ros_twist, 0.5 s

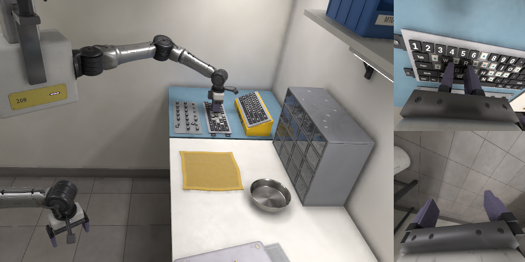R 561 -84 695, 0 0 -100, 0 -100 0, 94. L 263 797 780, 2 -2 -100, 84 -54 3, 24. Camera 1301 -225 1591, -63 55 -55, 61 79 9

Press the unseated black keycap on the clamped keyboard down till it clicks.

right_twist: {linear: {x: 0.000, y: 0.000, z: 0.000}, angular: {x: 0.00, y: 0.00, z: 0.00}}
right_gripper: {position: 0.094}
left_twist: {linear: {x: 0.023, y: -0.016, z: -0.020}, angular: {x: -0.01, y: -0.02, z: 0.00}}
left_gripper: {position: 0.024}
